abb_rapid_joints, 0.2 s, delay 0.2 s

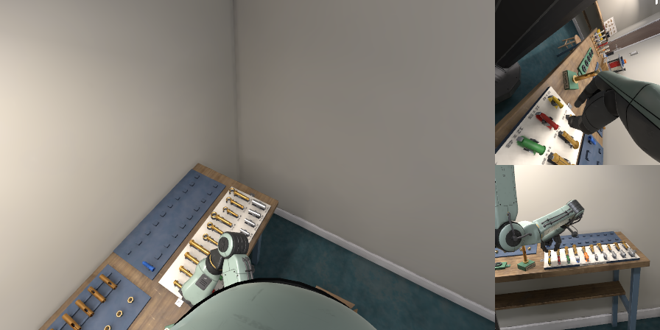R joints -26 -12 111 44 -110 -136, 249 241 83, 11 42 -90, -97 25 0, 12, tips 19 35 149, 21 80 151, 8 52 90, -14 48 80. Torso joints 823. Base. Camera 104 20 950, 63 18 -76, 27 -96 0
MoveAbsJ [-26.0,-11.5,110.6,44.2,-110.0,-136.3], vmax, fine, tool0;
g_MoveTo 11.6;
Set_thumb [19.4,35.4,148.6];
Set_index [20.5,80.1,151.1];
Set_middle [8.3,51.9,89.7];
Set_ring [-13.5,48.2,79.7];
Set_torso [823.3];
Set_base [0.0,0.0,0.0];

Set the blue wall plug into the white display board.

MoveAbsJ [-41.7,2.7,99.0,42.2,-107.3,-116.7], vmax, fine, tool0;
g_MoveTo 11.1;
Set_thumb [19.5,34.8,148.6];
Set_index [20.4,77.9,150.3];
Set_middle [8.3,51.9,89.8];
Set_ring [-13.6,48.2,79.8];
